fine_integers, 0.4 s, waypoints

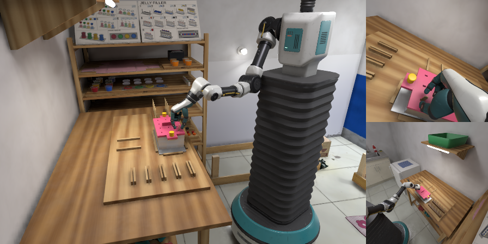R 629 -197 126, 14 10 -98, 83 -55 6, 9, tips 15 30 124, 15 65 126, 6 43 71, -10 40 64, -21 38 58. Base. Camera 1268 723 630, -54 -74 -39, -81 59 -2
62937,-19734,12649,-27309,-14738,-2681,864,1491,3021,12433,1496,6451,12569,639,4320,7129,-987,3959,6396,-2104,3818,5772,0,0,0

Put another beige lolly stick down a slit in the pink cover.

63520,-20188,13551,-27311,-14738,-2681,822,1491,2984,12366,1483,6391,12556,642,4319,7380,-984,4056,6598,-2135,3949,5953,-17,-6,-2
